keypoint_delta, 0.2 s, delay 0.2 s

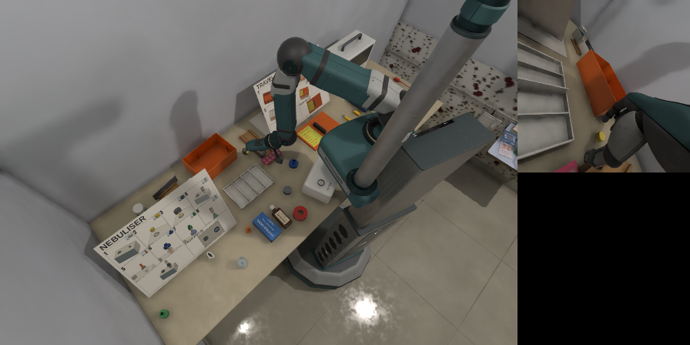R -20 1048 695, -11 98 18, -98 -14 15, 38, tips 15 10 124, 15 83 125, 6 43 74. Base. Camera 1904, 1 87 50, 100 -1 0

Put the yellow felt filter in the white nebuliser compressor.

R508490531491504453491501484t500500500i500500500m500500499
